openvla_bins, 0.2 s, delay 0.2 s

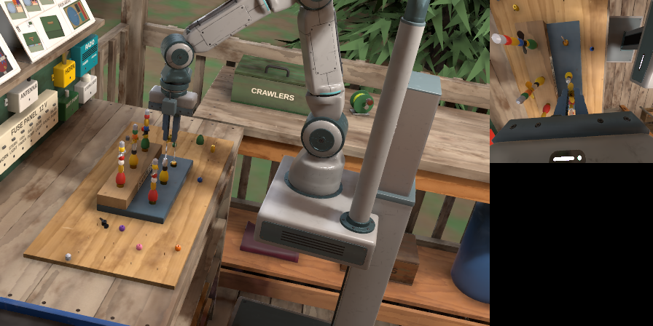R -189 -69 1500, -13 87 48, 98 19 -8, 11. Base. Camera 865, 14 -87 -48

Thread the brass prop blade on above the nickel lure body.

128 128 128 128 128 128 1 128 128 128
